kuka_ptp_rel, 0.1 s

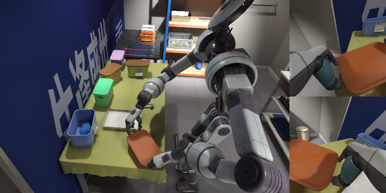R joints 45 26 -67 109 29 -59 41, 517 144 84, -12 21 -97, 81 58 3, 39, tips 21 17 153, 21 98 155, 8 54 93. L joints 2 85 -53 133 -19 -55 139, 353 374 65, 23 -28 -93, -82 -57 -3, 38, tips 21 -18 153, 21 -98 154, 8 -54 93. Torso joints 551. Base. Camera 387 1036 1125, 5 -78 -63, -100 -9 2

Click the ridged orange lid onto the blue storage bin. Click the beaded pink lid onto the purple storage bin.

R: PTP_REL {A1 0.74, A2 0.68, A3 1.02, A4 -0.20, A5 1.19, A6 -0.14, A7 0.05}
R: GRIP(37.2)
L: PTP_REL {A1 2.40, A2 -0.86, A3 1.35, A4 -0.33, A5 4.66, A6 0.91, A7 -5.01}
